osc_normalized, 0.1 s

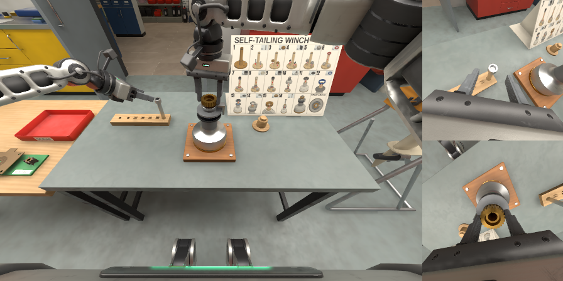R 499 7 219, 0 0 -100, 26 96 0, 50. L 598 254 167, 57 -48 -67, -65 -76 0, 58. Base. Head 0 50. Camera 117 0 470, 64 0 -77, 0 -100 0

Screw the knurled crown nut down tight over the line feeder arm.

[0.000, 0.002, -0.002, 0.000, 0.000, -0.321, 0.27, 0.000, 0.000, 0.000, 0.000, 0.000, 0.000, -0.06, 0.000, 0.000, 0.000, 0.000, 0.000]
